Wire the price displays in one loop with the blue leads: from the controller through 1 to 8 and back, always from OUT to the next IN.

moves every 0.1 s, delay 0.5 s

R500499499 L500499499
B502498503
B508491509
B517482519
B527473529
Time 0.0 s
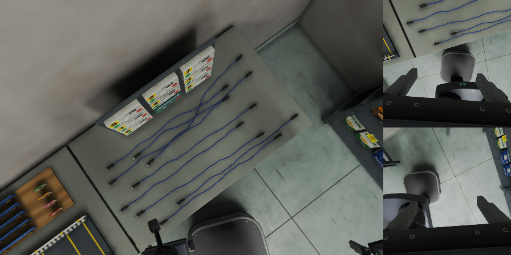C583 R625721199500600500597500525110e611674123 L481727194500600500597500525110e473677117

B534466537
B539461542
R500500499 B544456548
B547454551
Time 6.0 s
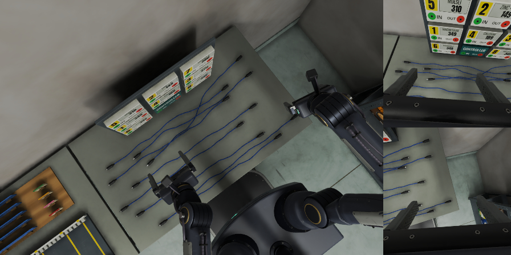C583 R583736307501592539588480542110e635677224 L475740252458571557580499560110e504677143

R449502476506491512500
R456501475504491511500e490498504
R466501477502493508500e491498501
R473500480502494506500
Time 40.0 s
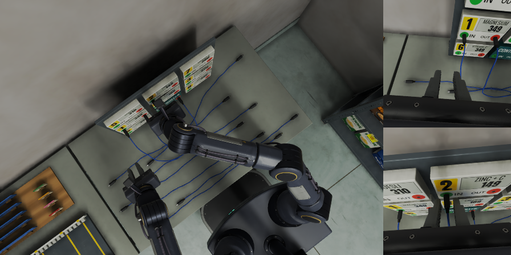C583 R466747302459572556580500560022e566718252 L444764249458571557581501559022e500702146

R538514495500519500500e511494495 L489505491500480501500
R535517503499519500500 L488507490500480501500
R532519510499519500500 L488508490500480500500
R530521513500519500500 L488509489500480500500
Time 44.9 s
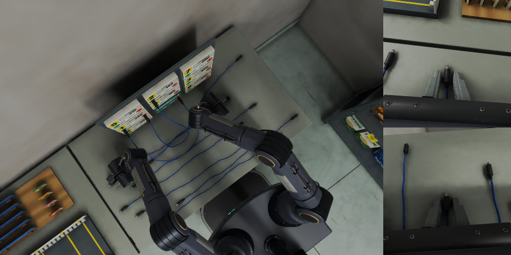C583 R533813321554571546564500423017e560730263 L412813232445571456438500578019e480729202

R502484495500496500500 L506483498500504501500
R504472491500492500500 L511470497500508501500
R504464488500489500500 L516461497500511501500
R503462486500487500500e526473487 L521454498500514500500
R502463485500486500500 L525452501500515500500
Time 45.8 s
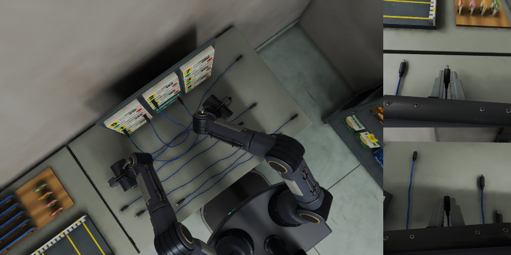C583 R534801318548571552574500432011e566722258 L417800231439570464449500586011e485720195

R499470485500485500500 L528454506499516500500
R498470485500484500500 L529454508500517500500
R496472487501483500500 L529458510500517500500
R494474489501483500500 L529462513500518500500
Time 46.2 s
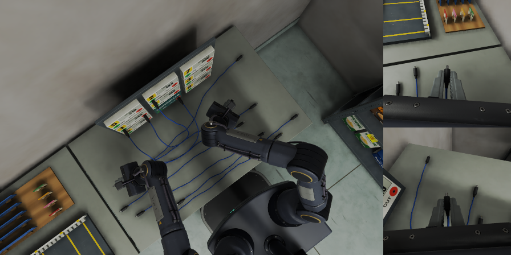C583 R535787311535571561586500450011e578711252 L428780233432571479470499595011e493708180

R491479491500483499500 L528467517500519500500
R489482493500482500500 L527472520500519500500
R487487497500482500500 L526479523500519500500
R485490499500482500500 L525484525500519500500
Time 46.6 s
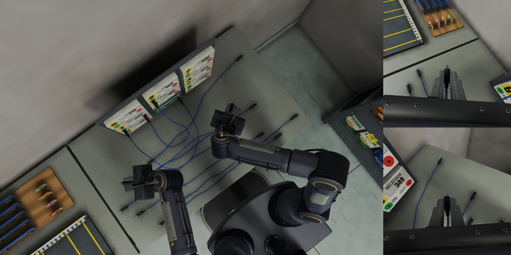C583 R534775305521571568596500471011e590705246 L440761236429571496494500600011e499702166

R483493501500482500500 L524489528500520500500
R482496503500482501500 L522494529501519500500
R480499505500482500500 L522498531501519500500
R478501506500482500500 L522501532500519500500
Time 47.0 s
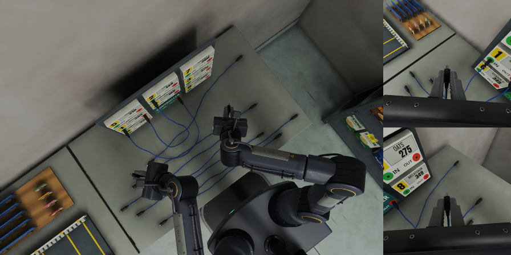C583 R529766302503570571600500496011e600702243 L451748244431571515521500598011e502700158

R478502507500483500500 L521502531500519500500
R477503509500483501500 L520502530500519500500
R475506515500484501500 L517501527501517500500
R474508521500486500500 L514501521501514500500
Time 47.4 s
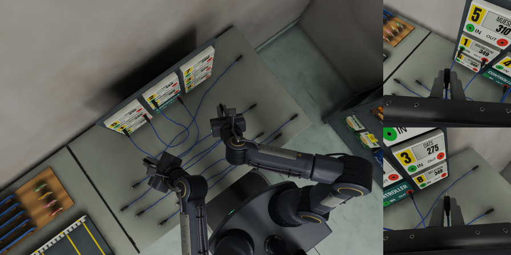C583 R522764303484570569597500523011e604701243 L461744256438571534548500588011e502700158

R475510524500489500500 L509500513500511500500
R478509524500493500500 L505500506500508500500
R484507520501496500500 L503499501500505500500
R489505515
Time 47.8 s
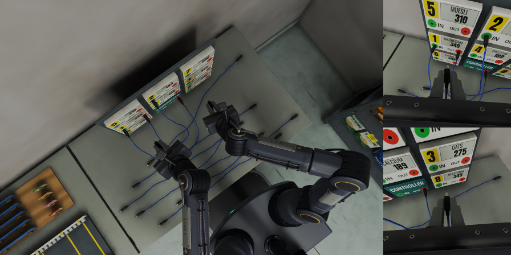C583 R512766307467571563589500546011e603703247 L469745269449571549570501572011e501701162

R495502507500499501500 L501499499500501500500
hold
R501500499
hold
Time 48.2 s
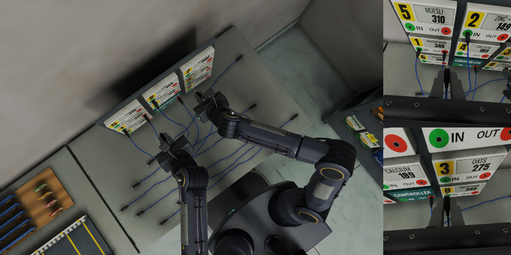C583 R501770317459571558582500558011e597707254 L472746275457571556580500561011e500701163

hold
hold
hold
R498503504
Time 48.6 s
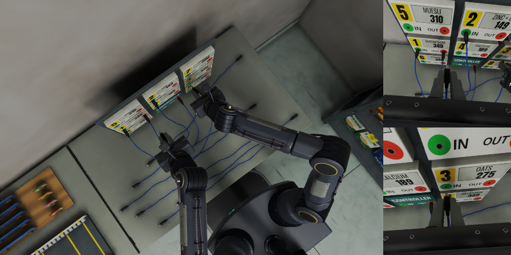C583 R499771320458571557581500559011e594709257 L473746275458571557581500559011e500701163

R495506508
R495505509
R495501507
R495499506
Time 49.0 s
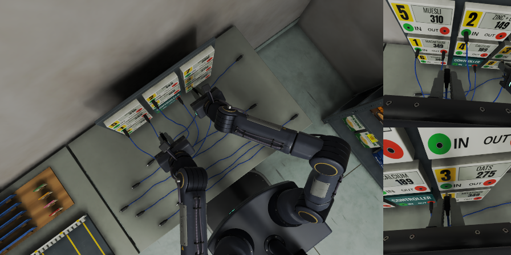C583 R499771320458571557581500559011e594709257 L473746275458571557581500559011e500701163

R495499507
R494499508
R493499512501500500500
R494500511
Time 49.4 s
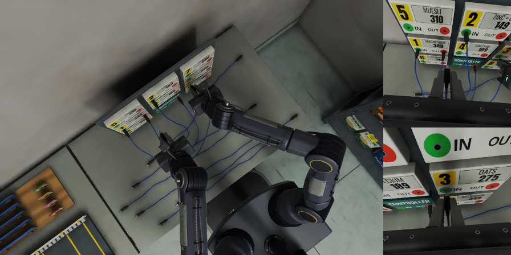C583 R497773323458571557581500559011e591711259 L473746275458571557581500559011e500701163

hold
hold
hold
R499499502501500501500
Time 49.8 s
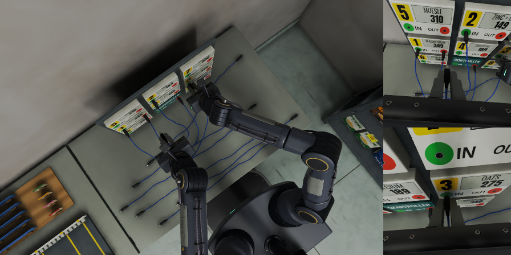C583 R495773325459572556581500559011e589712260 L473745274458571557581500559011e500701163

R502499498501500500500
hold
R502499498
R502499498500500500500
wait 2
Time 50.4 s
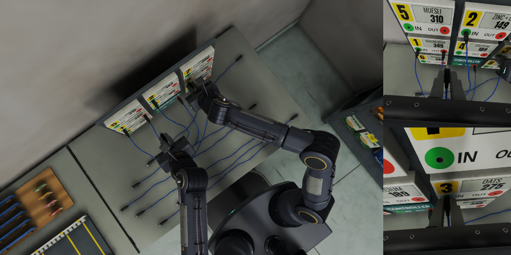C583 R495773326459572556581500559011e588713261 L473746274458571557581500559011e500701163

R502499498500500499511
hold
hold
hold
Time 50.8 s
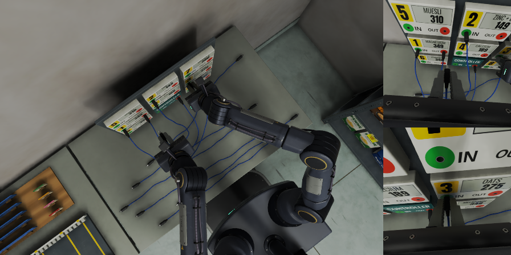C583 R495773326459572556580499559011e589712261 L472746275458571557581500559011e500701163

hold
hold
R502497497
R505492492500500501500
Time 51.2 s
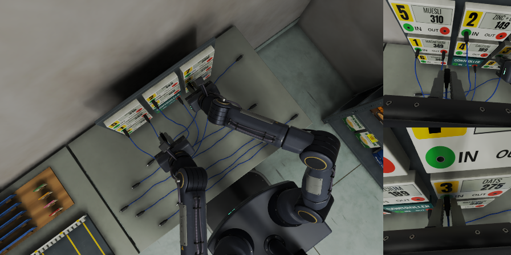C583 R495773326459572557580499559020e589713261 L473746275458571557581500559011e500701163

R513486485e517492493 L503498500
R523482479501500501500 L507495501
R535482478 L514491505
R543486480 L522487509
R550491487 L528487516
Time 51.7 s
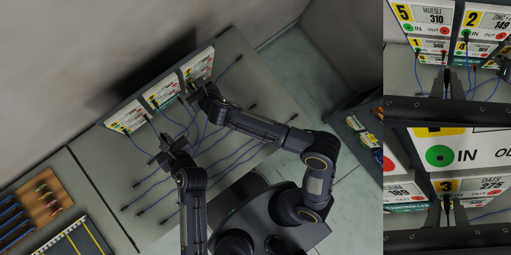C583 R496773325460572556581499559022e589712260 L473746275458571557581500559011e500701163

R553495496 L532489524
R552497505 L532495532
R552498511 L531500539
R545499512 L522504541
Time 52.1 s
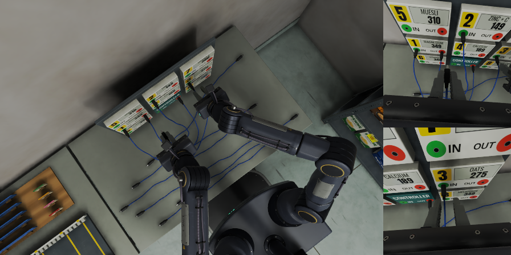C583 R504767318458571557580499559022e599707255 L475744276458571557581500559011e501701164

R534499510 L511506540
R522499507 L498508536
R512499503 L490510532e497517532
R505499501 L486509526
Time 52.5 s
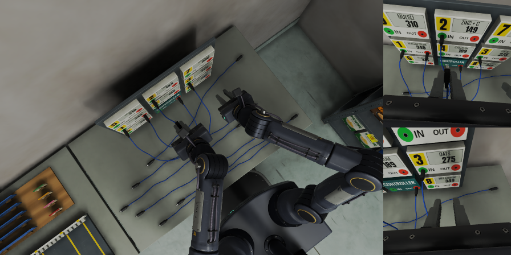C583 R525764316458571557580499559022e617703246 L487740286458571557581500559011e504702174

L487507518
L491503510501500500500
hold
hold
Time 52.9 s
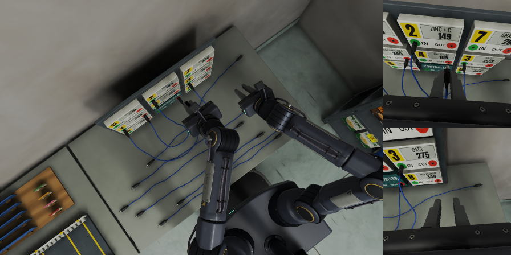C583 R541764320458571557580500559022e625702241 L493743303458571556580501559011e508708192

hold
L500500499
hold
R500499498
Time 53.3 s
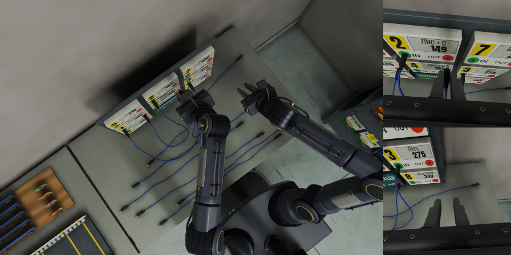C583 R542764321459571557581499559022e626702240 L488746312458571557580500559011e506713200

hold
hold
hold
hold
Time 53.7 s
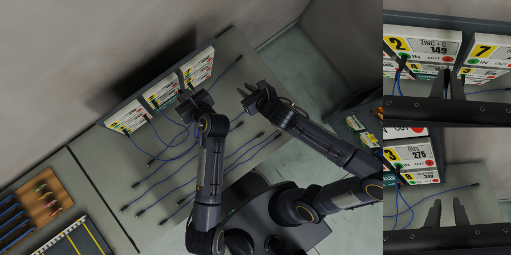C583 R542764321459571557581499559022e626702240 L488746312458570557580500559011e506713200

hold
hold
hold
hold
